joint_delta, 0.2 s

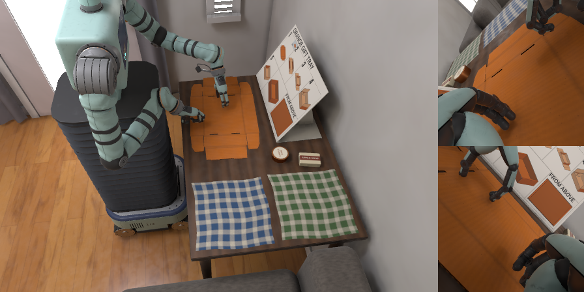R joints -4 16 -52 120 -3 -95 85, 293 -65 26, 9 0 -100, 99 -7 9, 23, tips 13 14 90, 14 64 91, 5 37 62. L joints 26 21 -34 91 73 -78 -16, 422 55 25, 0 0 -100, -29 96 0, 52, tips 13 -8 105, 18 -74 105, 3 -71 105. Torso joints 297. Base. Camera 290 -987 1063, 7 60 -79, 99 -13 -1

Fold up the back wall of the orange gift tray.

R497499494494490505506494t501507498i501493498m500500499 L508496497484511500480498t500501500i500503500m500501500 B500500500
